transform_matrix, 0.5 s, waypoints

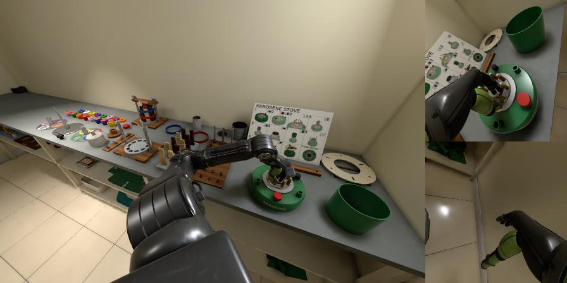R 224 -325 511, -10 -20 -97, 99 7 -12, 96, tips 15 -12 123, 21 106 124, 4 106 125, -13 107 122, -28 104 102. L 455 335 973, 3 1 -100, -100 -1 -3, 19, tips 15 -29 124, 24 -61 126, 6 -64 125, -10 -43 57, -22 -41 51. Base. Head 66 35. Camera 56 82 1437, 33 75 -57, 92 -40 0
right matrix: -0.095 0.990 -0.101 0.224 0.977 0.073 -0.200 -0.325 -0.191 -0.118 -0.975 0.511; gripper: 0.096; thumb: 0.015 -0.012 0.123; index: 0.021 0.106 0.124; middle: 0.004 0.106 0.125; ring: -0.013 0.107 0.122; little: -0.028 0.104 0.102
left matrix: 0.012 -1.000 0.027 0.455 -1.000 -0.012 0.008 0.335 -0.008 -0.027 -1.000 0.973; gripper: 0.019; thumb: 0.015 -0.029 0.124; index: 0.024 -0.061 0.126; middle: 0.006 -0.064 0.125; ring: -0.010 -0.043 0.057; little: -0.022 -0.041 0.051
base: 0.000 0.000 0.000
head: 1.157 0.610

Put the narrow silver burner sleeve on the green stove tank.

left matrix: 0.012 -1.000 0.027 0.454 -1.000 -0.012 0.009 0.335 -0.008 -0.027 -1.000 1.050; gripper: 0.090; thumb: 0.015 0.005 0.124; index: 0.023 -0.100 0.126; middle: 0.006 -0.100 0.126; ring: -0.010 -0.041 0.065; little: -0.022 -0.040 0.058
